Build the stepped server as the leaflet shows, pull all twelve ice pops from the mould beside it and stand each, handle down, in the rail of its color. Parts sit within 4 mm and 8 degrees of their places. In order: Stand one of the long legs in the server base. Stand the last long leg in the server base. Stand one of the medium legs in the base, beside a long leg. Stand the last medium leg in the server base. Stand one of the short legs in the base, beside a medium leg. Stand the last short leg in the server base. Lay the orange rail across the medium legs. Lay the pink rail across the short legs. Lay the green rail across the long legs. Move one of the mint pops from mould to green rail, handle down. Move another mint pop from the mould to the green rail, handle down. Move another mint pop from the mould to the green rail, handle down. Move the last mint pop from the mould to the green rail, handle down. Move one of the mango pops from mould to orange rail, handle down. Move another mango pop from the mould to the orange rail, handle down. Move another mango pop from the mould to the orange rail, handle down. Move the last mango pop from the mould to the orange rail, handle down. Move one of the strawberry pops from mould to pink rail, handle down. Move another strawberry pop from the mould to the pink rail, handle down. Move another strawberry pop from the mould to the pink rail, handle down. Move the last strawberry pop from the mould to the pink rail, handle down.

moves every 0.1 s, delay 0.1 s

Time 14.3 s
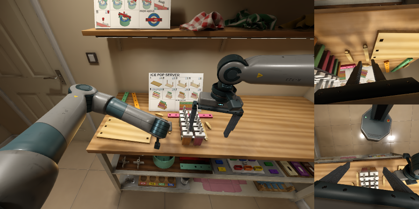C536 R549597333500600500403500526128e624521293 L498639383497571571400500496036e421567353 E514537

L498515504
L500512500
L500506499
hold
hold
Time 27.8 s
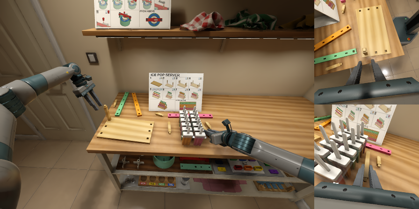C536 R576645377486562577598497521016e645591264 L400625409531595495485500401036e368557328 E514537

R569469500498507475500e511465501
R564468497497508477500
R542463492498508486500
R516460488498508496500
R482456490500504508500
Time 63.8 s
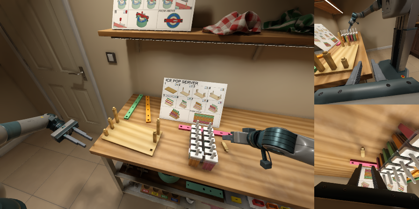C536 R593633352499576565401493507035e656569252 L402643353589532467465500406036e350577303 E514537

R509531504e498516496
R502517501
R500508499501500500500
hold
hold
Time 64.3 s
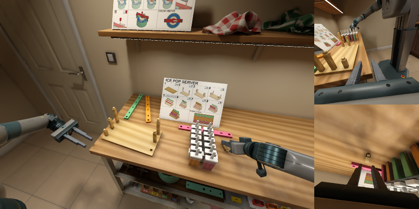C536 R596644354501571571400500501035e655577249 L402643353589532467465500406036e350577303 E514537

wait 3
L500499499
R501498499
hold
L500499498
hold
R501500499
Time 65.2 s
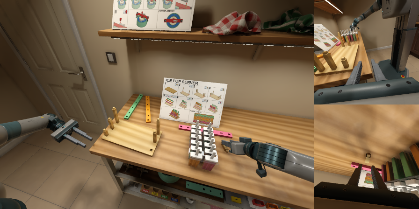C536 R596644354501571571400500501035e655577249 L401643353589532466465500406036e350577303 E514537

hold
R501502499
R500506499
R500512499
R500518499500499500500
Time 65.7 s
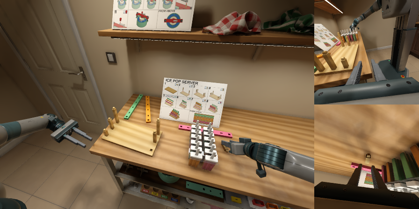C536 R596645354501571571400500501035e655577249 L401643353589532467465500406036e350577303 E514537

R501520499
R501518499
R500512499
R500506499
hold
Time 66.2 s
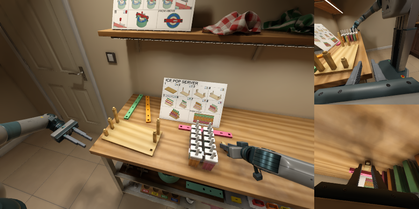C536 R596653354500571571400500500035e654581249 L401643353589532467465500406036e350577303 E514537

hold
R500499499500500500464
hold
hold
hold
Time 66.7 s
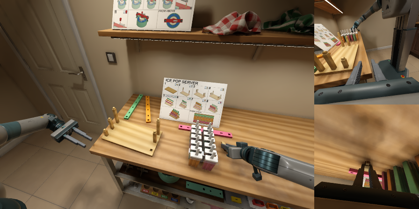C536 R596653354500571570400500500016e654581249 L401643353589532467465500406036e350577303 E514537

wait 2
R501491499
R500481498500501501500
R495465495499502505500
R487452491496504510500
R477440485493506518500e507468499
R468433480491508524500e507464499
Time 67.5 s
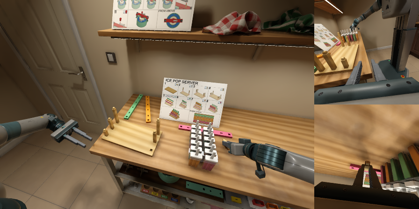C536 R594643353498572570400495502016e656577248 L401643353589532466465500406036e350577303 E514537

R462430476489510529500
R457429474488511532500
R453432473486513533500
R447438474484514534500
R439450476481517532500
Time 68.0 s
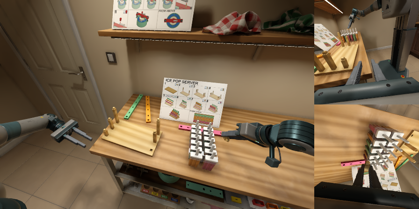C536 R579614344478577560412458520016e658563248 L401643353589532466465500406036e350577303 E514537

R433464479478519530500e486490541
R427484483475522526500e476495558
R424502488473523522500e467503568
R422519492471523518500e458513574
R423531495471523516500e451521572
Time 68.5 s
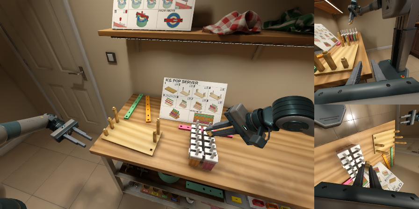C536 R550601336460580545446440559016e651559266 L401642353589532467465500406036e350577303 E514537

R425537499471523516500e448529564
R427539502473524517500
R429540507474525519500
R431542511476527521500
R435543517478528522500
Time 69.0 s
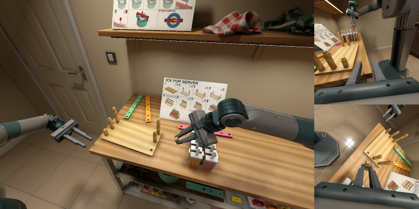C536 R518616337451584524486465592016e630572292 L402643353589532467465500406036e350577302 E514537

R439544521480529523500
R449543521483526521500
R459542518487522518500e471555493
R476535511493514511500
R490528505
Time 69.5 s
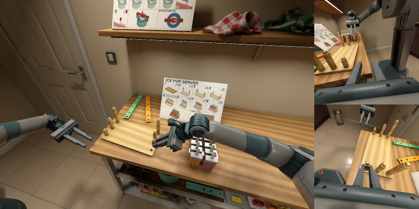C536 R492635345436573522529496596016e613598296 L402643353589532467465500406036e350577302 E514537

R499516501
R502507500
hold
hold
hold
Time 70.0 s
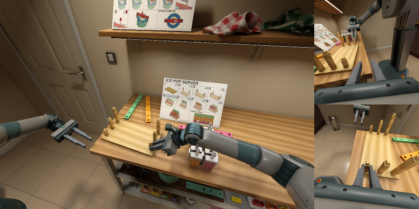C536 R489643347434571525535500594016e611604294 L402643353589532467465500406036e350577303 E514537

R501500499
hold
R501502499
R501503499
R501505499500500501500
R501505499
R501505499
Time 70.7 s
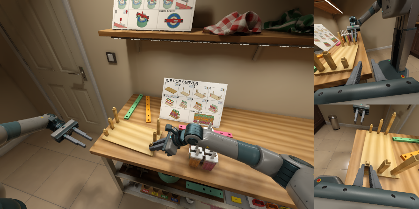C536 R490644347434571525535500594016e611605294 L402643353589532466465500406036e350577303 E514537

R501505499
R501506499
R501506499
R501505499
R501504499
